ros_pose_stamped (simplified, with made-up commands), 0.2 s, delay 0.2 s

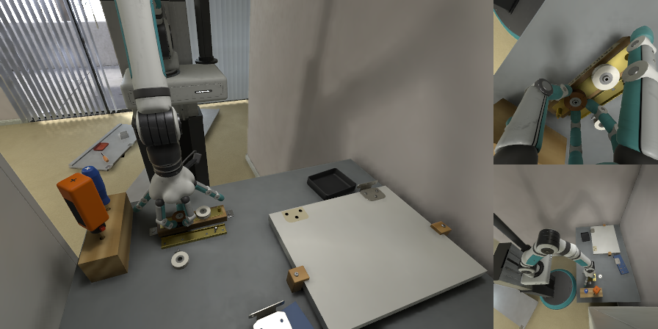R 495 -2 38, 0 0 -100, 99 -13 0, 32, tips 0 -24 146, 108 -35 133, 14 19 146, -14 20 146, -107 -34 135. Camera 923 31 493, -76 26 -59, 31 95 1
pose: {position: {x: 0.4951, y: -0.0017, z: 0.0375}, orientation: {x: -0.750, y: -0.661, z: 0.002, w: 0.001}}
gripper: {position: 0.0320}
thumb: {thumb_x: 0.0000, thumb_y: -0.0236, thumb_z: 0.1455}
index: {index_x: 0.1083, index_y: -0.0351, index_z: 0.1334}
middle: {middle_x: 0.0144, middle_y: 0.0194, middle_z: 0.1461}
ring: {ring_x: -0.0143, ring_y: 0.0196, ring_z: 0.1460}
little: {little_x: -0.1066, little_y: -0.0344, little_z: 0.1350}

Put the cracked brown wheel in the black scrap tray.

pose: {position: {x: 0.4953, y: -0.0014, z: 0.0605}, orientation: {x: -0.750, y: -0.661, z: 0.002, w: 0.001}}
gripper: {position: 0.0175}
thumb: {thumb_x: 0.0000, thumb_y: -0.0089, thumb_z: 0.1390}
index: {index_x: 0.1002, index_y: -0.0323, index_z: 0.1401}
middle: {middle_x: 0.0064, middle_y: 0.0084, middle_z: 0.1401}
ring: {ring_x: -0.0064, ring_y: 0.0087, ring_z: 0.1402}
little: {little_x: -0.1006, little_y: -0.0329, little_z: 0.1402}
